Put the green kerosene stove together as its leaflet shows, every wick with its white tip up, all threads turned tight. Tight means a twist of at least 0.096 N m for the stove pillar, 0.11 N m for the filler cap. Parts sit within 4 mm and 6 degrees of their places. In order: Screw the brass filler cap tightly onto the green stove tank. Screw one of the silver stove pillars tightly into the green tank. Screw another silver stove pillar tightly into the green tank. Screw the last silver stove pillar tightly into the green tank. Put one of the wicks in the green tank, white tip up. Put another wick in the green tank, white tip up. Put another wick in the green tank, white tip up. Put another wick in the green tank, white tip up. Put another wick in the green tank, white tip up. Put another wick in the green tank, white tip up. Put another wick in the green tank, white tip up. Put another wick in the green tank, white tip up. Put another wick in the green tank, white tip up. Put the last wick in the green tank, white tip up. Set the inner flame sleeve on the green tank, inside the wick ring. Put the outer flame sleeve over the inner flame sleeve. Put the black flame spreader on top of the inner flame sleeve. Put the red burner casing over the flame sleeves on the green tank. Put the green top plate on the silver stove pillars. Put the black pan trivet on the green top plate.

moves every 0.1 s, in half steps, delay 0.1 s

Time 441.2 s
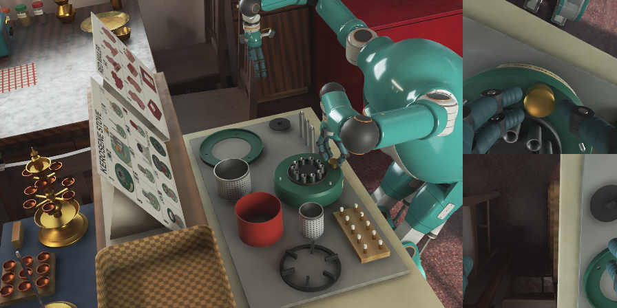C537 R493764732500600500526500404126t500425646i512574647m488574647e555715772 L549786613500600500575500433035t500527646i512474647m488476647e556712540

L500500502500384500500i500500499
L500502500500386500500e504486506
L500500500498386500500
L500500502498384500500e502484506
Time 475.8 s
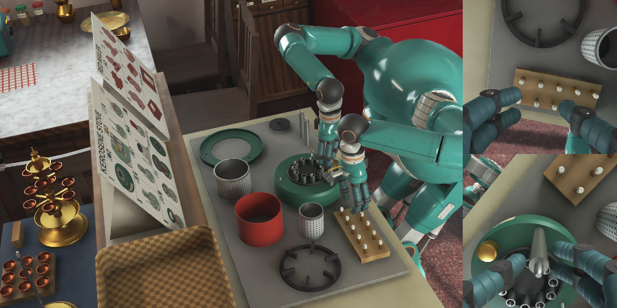C537 R544771591500600500471500404025t500478645i512520646m488520646e521707662 L550763535500600500460500592035t500527645i512474646m488474647e621714511

R498500500502386500500
R498500500500388500500e492520499
R498500500500388500500
R500500500500386500500
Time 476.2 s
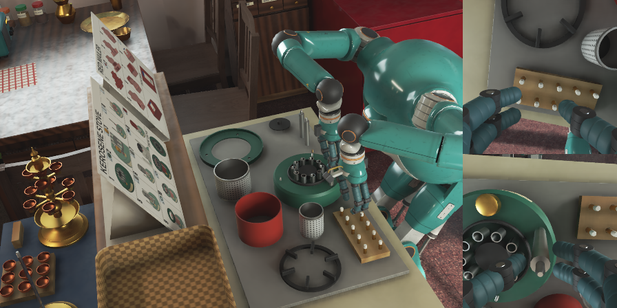C537 R544771591500600500562500421025t500478645i512520646m488520646e519711662 L550763535500600500460500592035t500527645i512474646m488474647e620714511

R500502500502386500500e496518494
R498500498502386500500
R500498498500386500500
R500502498500386500500e496518498
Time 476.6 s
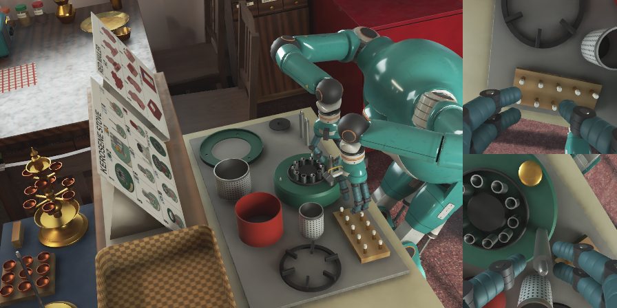C537 R544771591500600500599500486025t500478645i512520646m488520646e518716661 L550763535500600500460500592035t500527645i512474646m488474647e621714511

R500500498500386500500
R500500500500386500500
R500500500500396500500e498514496
R500500500500434500500
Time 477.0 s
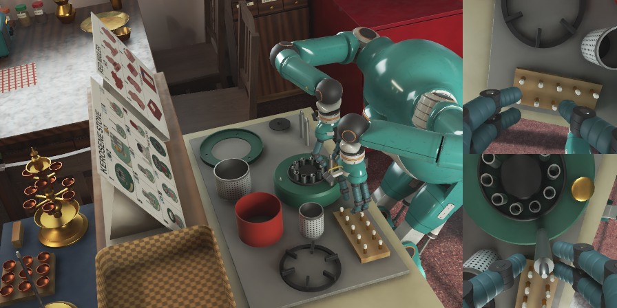C537 R544771591500600500577500564025t500478645i512520646m488520646e518720660 L550763535500600500460500592035t500527645i512474646m488474647e620714511

hold
R500500500500496502500
hold
Rt500503500i500496500m500496500
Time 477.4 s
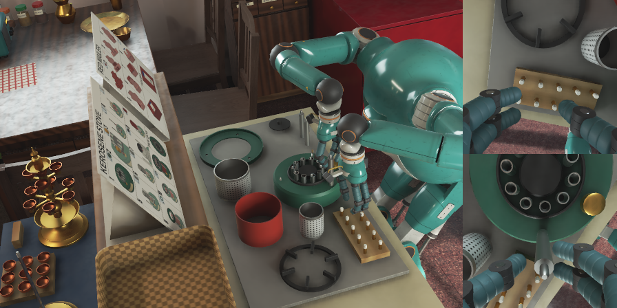C537 R544771591499600500569500572025t500478645i512520646m488520646e518720660 L550763535500600500460500592035t500527645i512474646m488474647e620714511

Rt500504500i500495500
Ri500495500m500496500
Rt500504500i500495500m500496500
Rt500504500i500495500m500496500
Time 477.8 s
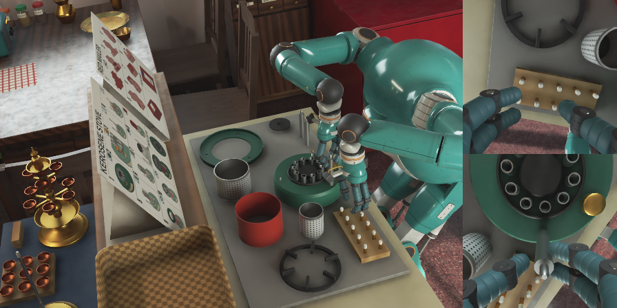C537 R544771591499600500570500572016t500482645i512515647m488516646e518720660 L550763535500600500460500592035t500527645i512474646m488474647e620714511

Rt500504500i500495500m500495500
Rt500504501i500500499m500501500
Rt500504501i500501500m500501500
Rt500501499i500497499m500497499
Rt500503498i500493498m500493498
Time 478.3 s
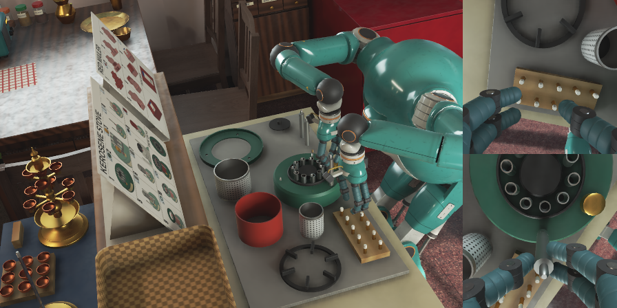C537 R544771591500600500570500572011t500487646i512514647m488515647e518720660 L550763535500600500460500592035t500527645i512474646m488474647e620714511

Rt500506496i500490497m500490497
Rt500508496
R500500500500508500500
R500500500500548500500
R500500500500592500500e504484500
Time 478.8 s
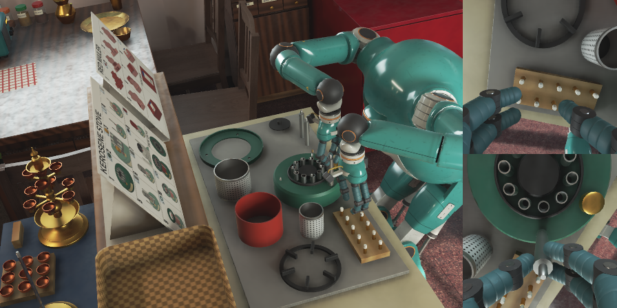C537 R544771591500600500580500560008t500487645i512511646m488513646e518720660 L550763535500600500460500592035t500527645i512474646m488474647e620714511

R500500500500612500500
R500500500498616500500e504480502
R500500500498614500500
R500498498498614500500
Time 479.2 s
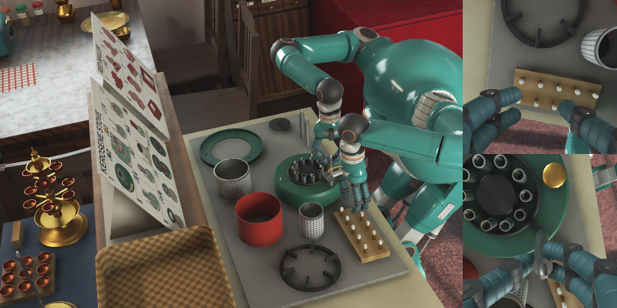C537 R544771591500600500598500479008t500487645i512511646m488512646e518715661 L550763535500600500460500592035t500527645i512474646m488474647e621714511

R500498498498616500500e506478502
R500500498500616500500
R502498496500616500500e508478501
R500498496498616500500e510474499
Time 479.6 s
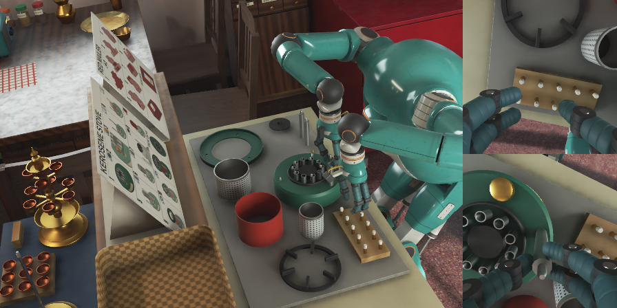C537 R544771592500600501547501412008t500486645i512510646m488512646e520711661 L550763535500600500460500592035t500527645i512474646m488474647e621714511

R500500496498616500500
R500498496498614500500e510474503
R500498496498614500500
R500500496498614500500e514472499
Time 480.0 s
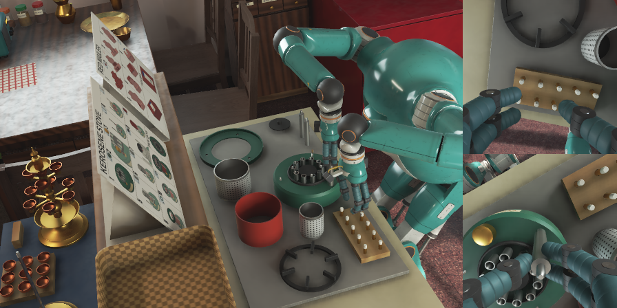C537 R545771591500600500453500412008t500485645i512510646m488511646e522706662 L550763535500600500460500592035t500527645i512474646m488474647e621714511

R500498496500616500500t500510496i500496498m500496498
R498498496500616500500
R498498496498616500500e516470499
R498498496498616502500
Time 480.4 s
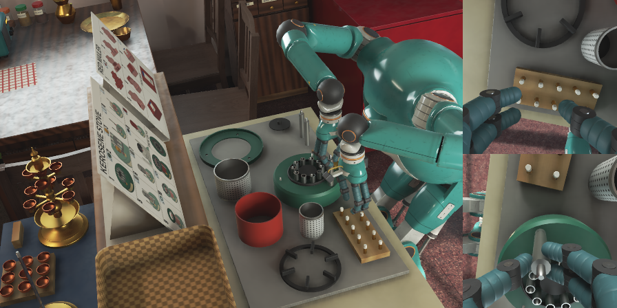C537 R545771591500600500405500470008t500486645i512510646m488511646e525700662 L550763535500600500460500592035t500527645i512474646m488474647e621714511

R498498496500614502500e522468496
R498498496500616500500
R498498496498616500500e526466498
R498498498498608500500
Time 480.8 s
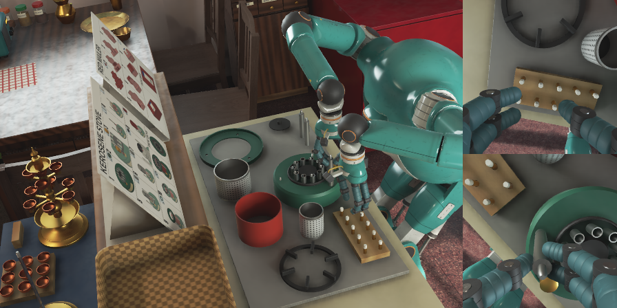C537 R545771591500600500416500554008t500486645i512511646m488512646e530693661 L550763535500600500460500592035t500527645i512474646m488474647e621714511

R498498498500568500500
hold
hold
Ri500494498m500493498
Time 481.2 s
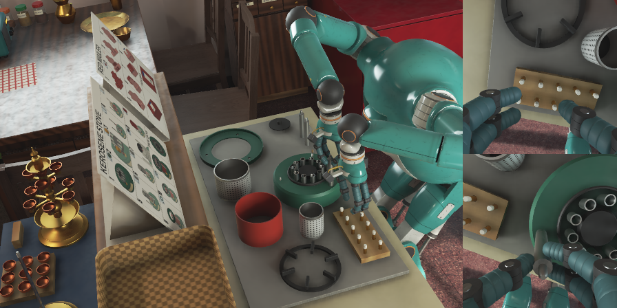C537 R544771591500600500435500576008t500486645i512511647m488513647e532691661 L550763535500600500460500592035t500527645i512474646m488474647e620714511

Rt500507498i500495499m500495499
Rt500502499i500498499m500498499
R498498500500498502500t500499500i500501500m500501500
R498500500500496502500t500498500i500502500m500502500
R498500500500496500500t500497500i500504500m500504500
R500500498500496498500t500496500i500505500m500504500
R500500498500488500500t500495500i500507500m500506500
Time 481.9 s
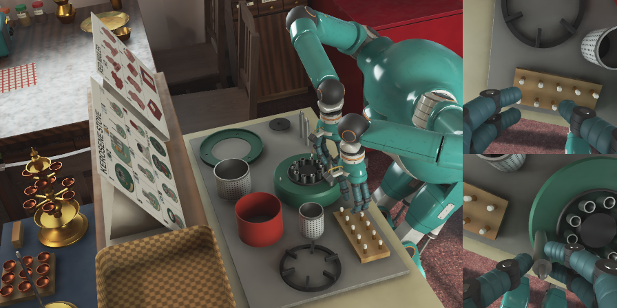C537 R544771590500600500433500574016t500483645i512515646m488516647e532691661 L550763535500600500460500592035t500527645i512474646m488474647e621714511

R500500500500448500500m500504500
R500500502500406500500e480524504
R500502502500388500500t500499500
R500502502502386500500i500501500e480528502
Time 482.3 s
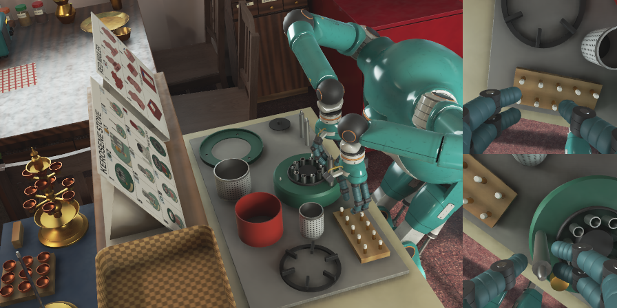C537 R544771590500600500406500535024t500479645i512520647m488520647e528696661 L550763535500600500460500592035t500527645i512474646m488474647e620715511

R500500502502384500500
R500500500500384500500
R500500500500384500500e484528499
R500500502502384500500
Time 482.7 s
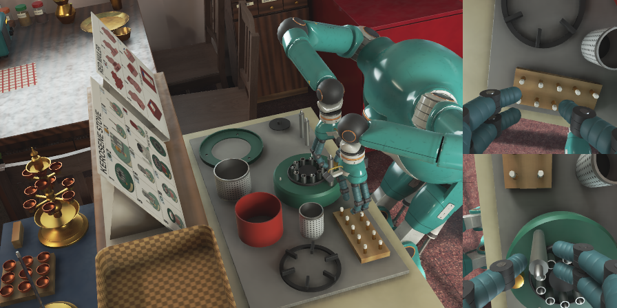C537 R544771591500600500419500441024t500479645i512520647m488520647e524702662 L550763535500600500460500592035t500527645i512474646m488474647e621714511

R500500502502384500500e488524499
R498502500500382500500
R498500500500384500500e490524497
R498500500502384500500
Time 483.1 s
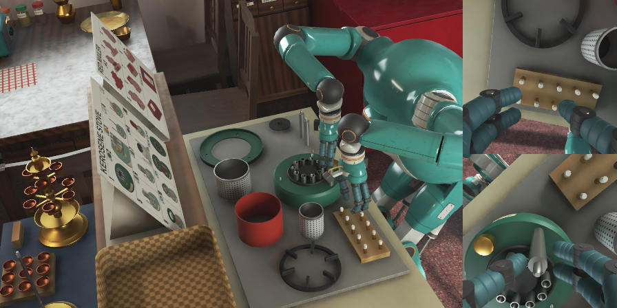C537 R544771591500600500495500400024t500479645i512520647m488520647e521708662 L550763535500600500460500592035t500527645i512474646m488474647e621714511

R498500500502384500500e492522499
R500500500502382500500
R500500500500382500500
R500500498500384500500e494518500
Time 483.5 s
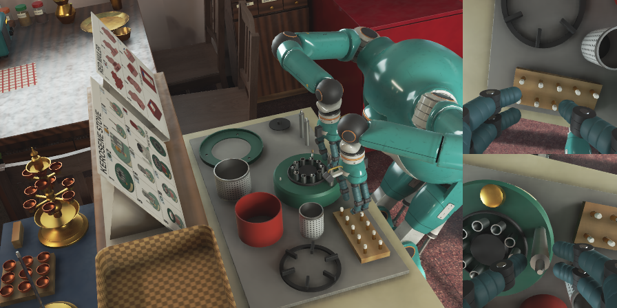C537 R544771591500600500566500425024t500479645i512520647m488520647e519714661 L550763535500600500460500592035t500527645i512474646m488474647e620714511

R498502500502386500500
R500500498502384500500
R500502498500382500500e496516500
R500500498500384500500
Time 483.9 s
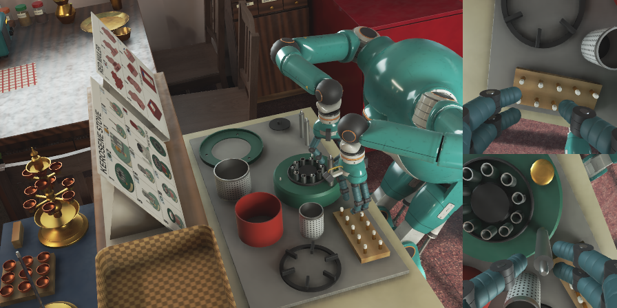C537 R544771590500600500600500504024t500479645i512520647m488520647e518717660 L550763535500600500460500592035t500527645i512474646m488474647e621714511

R500500500502384500500
R500500500500392500500e498514496
R500500500500434500500
R500500500500476500500
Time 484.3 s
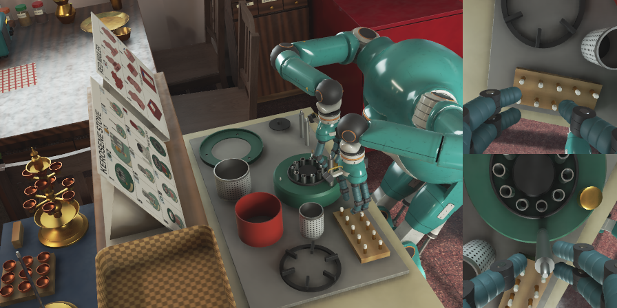C537 R544771590500600500567500574024t500479645i512520647m488520647e518720660 L550763535500600500460500592035t500527645i512474646m488474647e620714511

hold
hold
Rt500504500i500496500m500495500
Ri500495500
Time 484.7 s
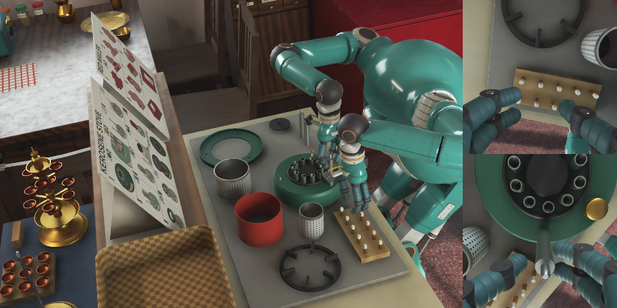C537 R544771590500600500563500578023t500480645i512520647m488520647e518720660 L550763535500600500460500592035t500527645i512474646m488474647e620714511

Rt500504500i500495500m500495500
Rt500504500i500495500m500494500
Rt500504500i500495500m500499500
Rt500504500i500495500
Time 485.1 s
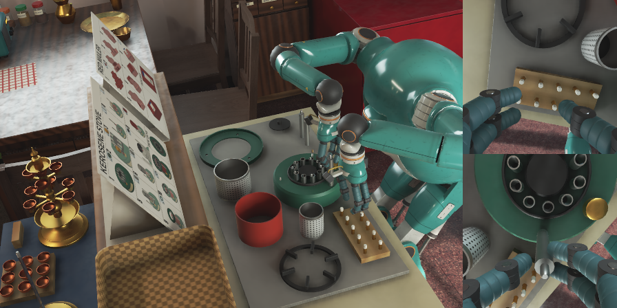C537 R544771590500600500563500578013t500485645i512514647m488515647e518720660 L550763535500600500460500592035t500527645i512474646m488474647e621714511

Rt500504500i500500499
Rt500504500
Rt500502499i500496498m500496498
Rt500504498i500492498m500493498
R500500500500508500500t500504498i500491498m500492498
R500498500500546500500t500505498m500493498
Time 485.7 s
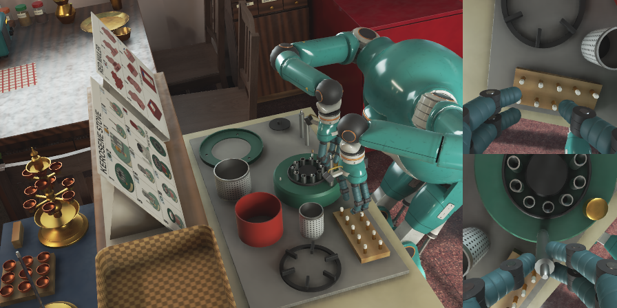C537 R544771590500600500569500573009t500488645i512512647m488514647e518720660 L550763535500600500460500592035t500527645i512474646m488474647e620714511

R500498500500586500500e502486504
R500500500500604500500t500507497
R500500500498608500500t500508496i500493497m500493497
R500498500498608500500i500492497e504480502
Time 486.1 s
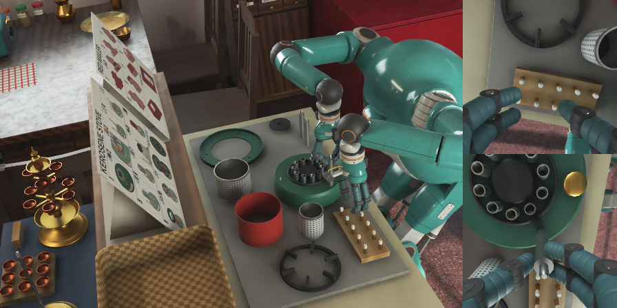C537 R544771591500600500599500514008t500488645i512512647m488514647e518718661 L550763535500600500460500592035t500527645i512474646m488474647e620714511

R502498500500606500500
R502498498500608500500
R502498498498608500500e506478500
R502498498498608502500
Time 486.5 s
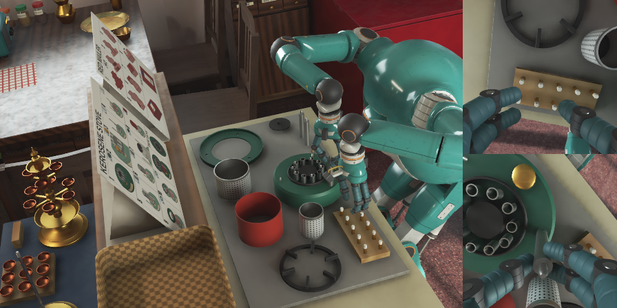C537 R544771591500600500578500437008t500487645i512511646m488513646e519714661 L550763535500600500460500592035t500527645i512474646m488474647e621714511

R502498498498606500500
R502498496498608500500e508478501
R502498496500608500500t500510496i500495498m500496499
R502498496500608500500e512472501
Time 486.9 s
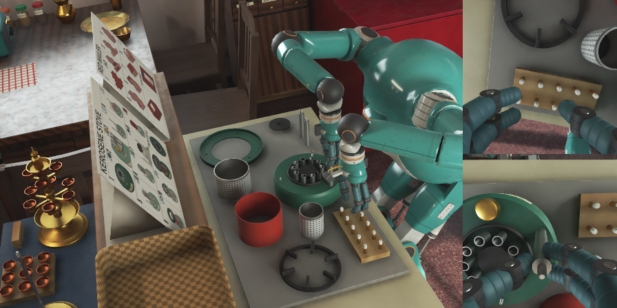C537 R544771591500600501498501400008t500486645i512511646m488512646e520709662 L550763535500600500460500592035t500527645i512474646m488474647e621714511

R500498496498608500500
R500498496498610500500
R500498494498610500500e514472499
R500498494498608500500
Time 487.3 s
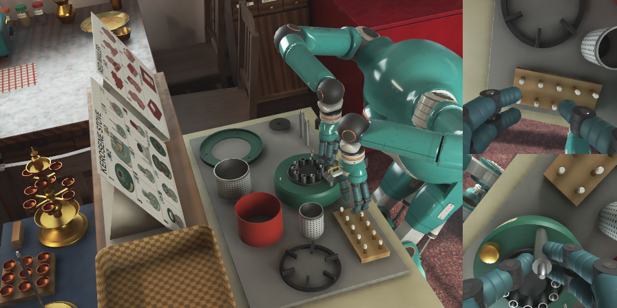C537 R545771591500600500432500426008t500486645i512511646m488512646e523704662 L550763535500600500460500592035t500527645i512474646m488474647e621714511

R500498494498606502500
R500498496500608500500e518472497
R500498496500608500500
R498498494498608500500
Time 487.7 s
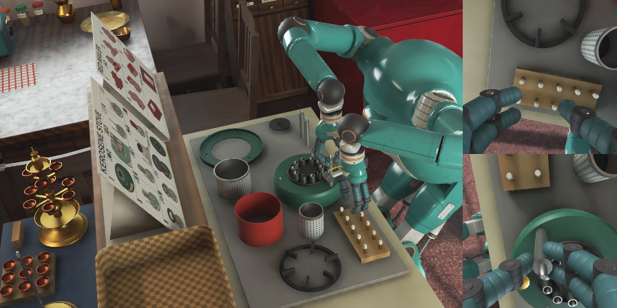C537 R545771591500600501400500499008t500487645i512511646m488513646e526698661 L550763535500600500460500592035t500527645i512474646m488474647e620714511

R498498496498608500500e522468498
R496498496498608500500
R496498496500600502500
R498498498500562500500
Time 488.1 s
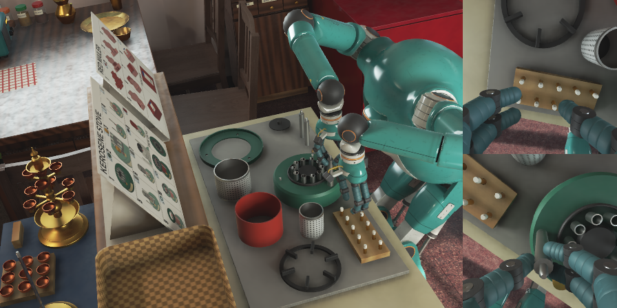C537 R545771590500600500429500570008t500488645i512512646m488513647e531692661 L550763535500600500460500592035t500527645i512474646m488474647e621714511

R498498498500522500500
Rt500507497
Rt500506497i500495498m500496498
Rt500505498i500496499m500496499
R498498500500498500500t500502500i500499500m500499500
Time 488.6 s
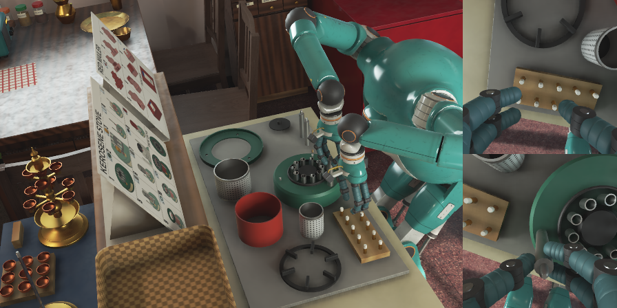C537 R544771590500600501436500577008t500487645i512512647m488514647e531692660 L550763535500600500460500592035t500527645i512474646m488474647e621714511

R498498500500496500500t500499500i500501500m500501500
Rt500498500i500502500m500502500
R498500500500496500500t500497500i500503500m500503500
R498500500500496500500t500496500i500504500m500504500
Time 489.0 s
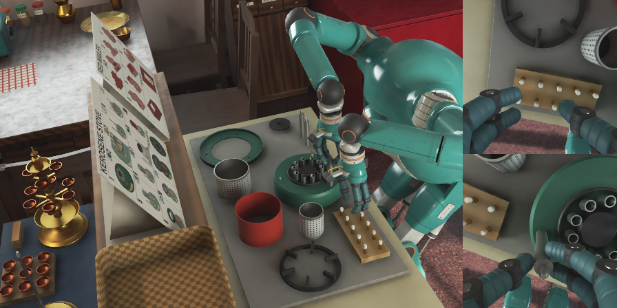C537 R544771590500600500435500576013t500485645i512514647m488516647e531692660 L550763535500600500460500592035t500527645i512474646m488474647e620714511

R498500500500488500500t500494500i500506500m500506500
R500500502500450500500m500504500e492508503
R500500502500410500500m500502500
R502500502500394500500t500498500
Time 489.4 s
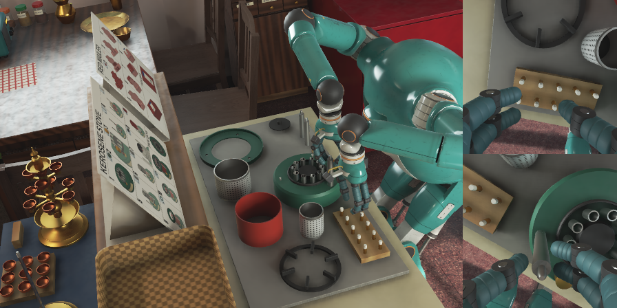C537 R544771590500600500412500547024t500479645i512519647m488521647e529694661 L550763535500600500460500592035t500527645i512474646m488474647e620714511

R500500502500390500500e480526502
R500500500500390500500
R502500500502390500500
R500502502502390500500e486526499
